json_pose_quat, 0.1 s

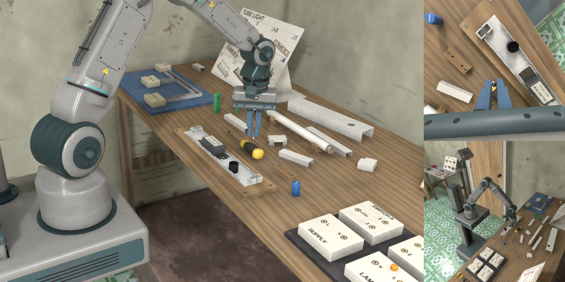R 569 86 963, 0 0 -100, -79 61 0, 8. Base. Camera -136 -902 1528, 45 78 -44, 87 -50 1
{"arm": {"position": [0.569, 0.086, 0.963], "rotation": [0.001, 0.439, -0.898, -0.001], "gripper": 0.008}, "base": [0.000, 0.000, 0.000]}

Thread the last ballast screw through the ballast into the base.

{"arm": {"position": [0.560, 0.098, 0.962], "rotation": [0.001, 0.625, -0.780, 0.000], "gripper": 0.007}}
